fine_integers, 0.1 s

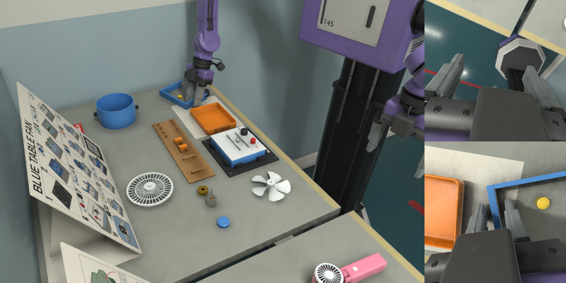R 417 -362 21, 33 4 -94, 12 -99 0, 30. L 410 334 207, 0 0 -100, 0 -100 0, 94. Base. Camera 1048 517 668, -50 -61 -61, -77 63 0
41693,-36195,2057,-30732,-1817,-5326,3000,41009,33408,20697,-31401,-50,40,9400,0,0,0

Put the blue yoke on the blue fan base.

41765,-36119,1844,-30723,-1823,-5344,3000,41005,33426,20686,-31406,-51,43,9400,-6,0,1
